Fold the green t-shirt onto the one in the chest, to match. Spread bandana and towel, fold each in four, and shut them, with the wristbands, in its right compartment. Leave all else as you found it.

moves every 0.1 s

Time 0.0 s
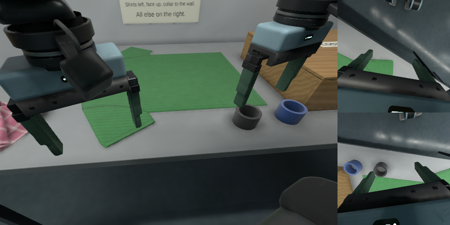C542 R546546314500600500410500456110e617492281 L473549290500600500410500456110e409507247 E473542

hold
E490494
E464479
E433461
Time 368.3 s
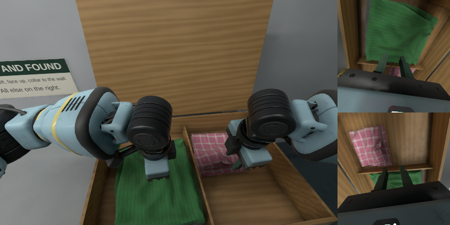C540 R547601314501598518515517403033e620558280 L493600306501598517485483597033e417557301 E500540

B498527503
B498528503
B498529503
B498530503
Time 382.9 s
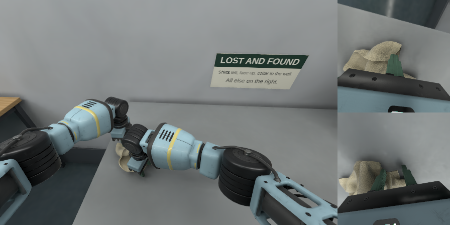C540 R477650336503600509460509409044e541581293 L450648365499600493508507599000e423574299 E500540

hold
L500500501
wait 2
R502497498e505496503 L500495500
R504491497 L500491499
R505489496 L500489499e491492501
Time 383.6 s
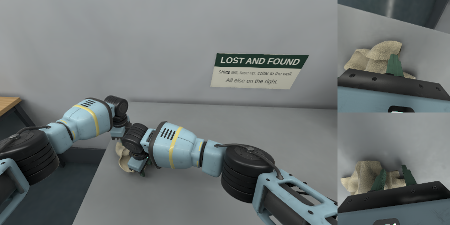C540 R478648335503600509460509409044e543580294 L450646365500600493508507599000e422573299 E500540

R504488496 L500489498e493492501
R504488496 L499489498
R504488496 L500489498
R507487494499498500500 L500486497501500500500
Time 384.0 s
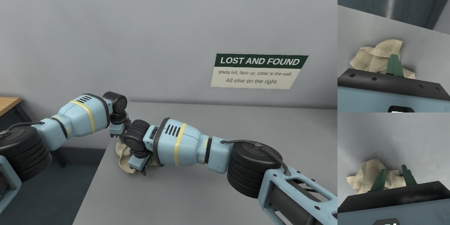C540 R480643333503600508460509409044e547579296 L450641364499600493508507599000e418570299 E500540

R509483492499495500500 L501480496502500500500
R510482491500494501500 L500477495503500499500
R510482491500494501500 L500477495503500499500
R511481491499494501500 L500478495503500500500
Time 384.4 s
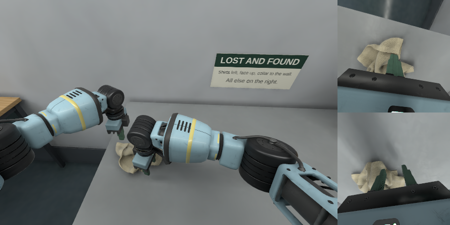C540 R484637330502600508466508406044e555577298 L450633363500600497508503600000e410567298 E500540

R510482491499494500503 L501478496503500500500
R508487493499495500500 L500474498503500500500
R505490494499495500500 L501470500504500499500e489484499
R504492496500496499500 L500470501504500499500
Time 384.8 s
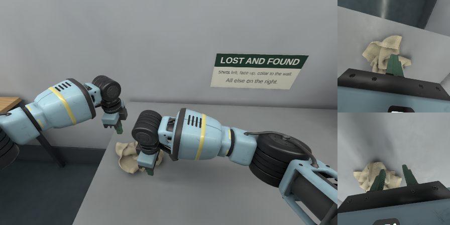C540 R487629326500600507475507403047e560574299 L450620361500600503508497600000e404562297 E500540

R503492496500496499500 L500469502504500500500
R504493495500496500500 L500469502504500500500
R505492495500496500500 L501469502504500500500
R505492496500496500500 L500469501504500500500
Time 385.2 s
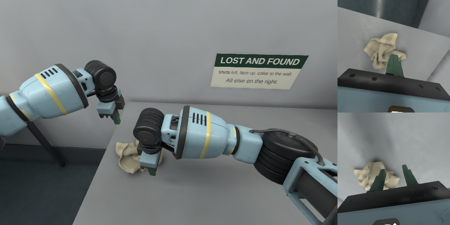C540 R489626324500600507481507402047e562573299 L450606362501600510508490599000e401556296 E500540

R504492496500496500500 L500472501504500499500
R502495497 L500483501503500499500
L500495500
hold
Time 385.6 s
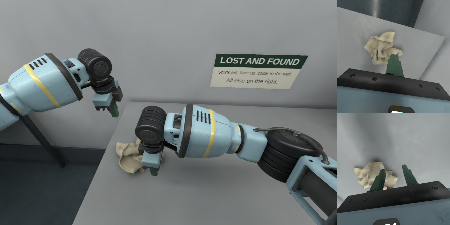C540 R490623323500600507485507401047e564572299 L450598362502599514508486599000e400553296 E500540

hold
hold
hold
R499500500
hold
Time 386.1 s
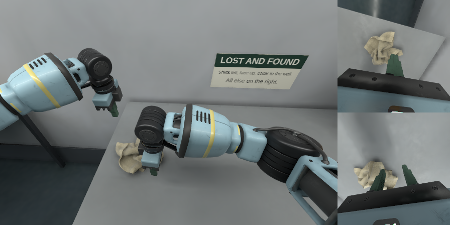C540 R490623323500600507484507401047e564572299 L450598362502599514508486599000e400553296 E500540

hold
hold
L500505497499507501540
L500511494499515502540
L499514493499518502540e494503497
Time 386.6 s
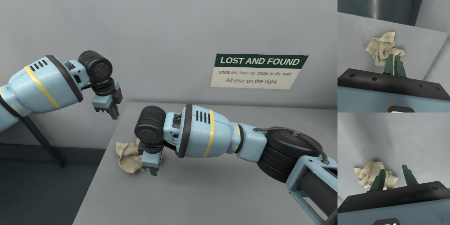C540 R490623323500600507484507401047e564572299 L450600361502599513518487597013e399554295 E500540

Re499496502 L499513494499519502538e494502497
L500513494499518501500
L500513493499518501500
L500514493499518502500
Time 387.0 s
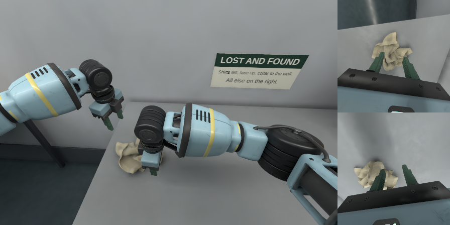C540 R490623323500600507484507401047e564571300 L450606358503599511545489589051e397555294 E500540

L499512494499518502500
L499512493499518501500
L500513493499518501500
L500514493499518502500
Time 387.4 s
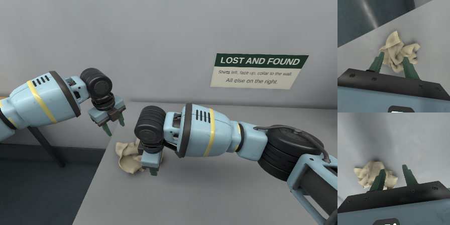C540 R490623323500600507484507401047e564571300 L450612355503600509568491573051e396558293 E500540

L500513494499518502500
L499513494499518502500
L499513493499518502500
L499513493499518501500e497501498
